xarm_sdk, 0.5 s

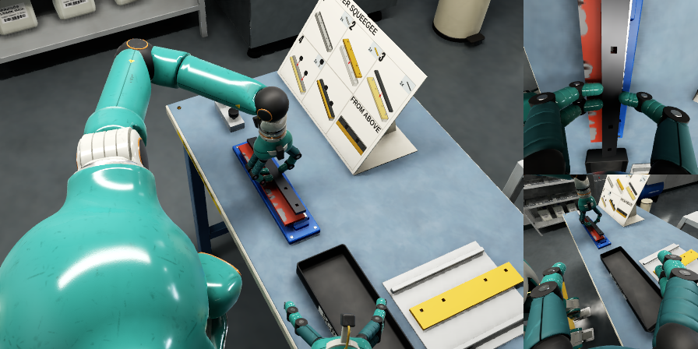R 335 -46 243, 24 86 -45, 96 -26 2, 126, tips 0 -75 146, 12 74 147, -12 74 147. L 348 403 55, 6 2 -100, 98 20 6, 19, tips 0 19 130, 12 -18 130, -12 -17 130. Base. Camera 114 -440 1120, 15 62 -77, 97 -23 1
right.set_servo_cartesian([334.9, -46.0, 242.8, 177.8, -63.1, 76.7])
right.set_gripper_position(850)
right.move_thumb(0.0, -74.9, 145.6)
right.move_index(11.5, 73.6, 146.7)
right.move_middle(-11.5, 73.6, 146.7)
left.set_servo_cartesian([348.4, 402.7, 55.0, 176.6, -0.5, 101.5])
left.set_gripper_position(131)
left.move_thumb(0.0, 19.1, 130.3)
left.move_index(11.5, -17.6, 130.5)
left.move_middle(-11.5, -17.3, 130.1)
base.move(0.0, 0.0, 0.0)

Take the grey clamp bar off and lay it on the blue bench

right.set_servo_cartesian([334.8, -46.1, 242.5, 178.0, -63.1, 76.6])
left.set_servo_cartesian([348.8, 403.3, 68.2, 176.6, -0.5, 101.4])
left.set_gripper_position(29)
left.move_thumb(0.0, -2.7, 112.6)
left.move_index(11.5, 1.9, 119.6)
left.move_middle(-11.5, 1.2, 119.4)
